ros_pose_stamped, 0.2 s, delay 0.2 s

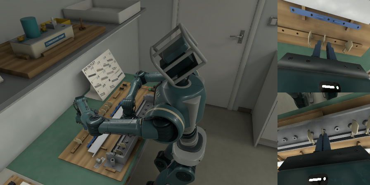R 311 31 892, 0 0 -100, 0 100 0, 2. L 586 101 894, 0 0 -100, 1 100 0, 19. Base. Camera -109 844 1828, 32 -75 -58, -93 -37 -3
right_pose: {position: {x: 0.3105, y: 0.0307, z: 0.8920}, orientation: {x: 0.000, y: 1.000, z: -0.001, w: 0.000}}
right_gripper: {position: 0.0017}
left_pose: {position: {x: 0.5857, y: 0.1008, z: 0.8936}, orientation: {x: 0.003, y: 1.000, z: 0.002, w: 0.002}}
left_gripper: {position: 0.0187}
base: {forward: 0.0000, left: 0.0000, turn_left: 0.000}

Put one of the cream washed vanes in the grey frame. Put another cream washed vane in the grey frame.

right_pose: {position: {x: 0.3113, y: 0.0301, z: 0.8835}, orientation: {x: 0.002, y: 1.000, z: -0.001, w: 0.000}}
right_gripper: {position: 0.0000}
left_pose: {position: {x: 0.5858, y: 0.1009, z: 0.8826}, orientation: {x: 0.003, y: 1.000, z: 0.001, w: 0.004}}
base: {forward: -0.0001, left: 0.0000, turn_left: 0.000}
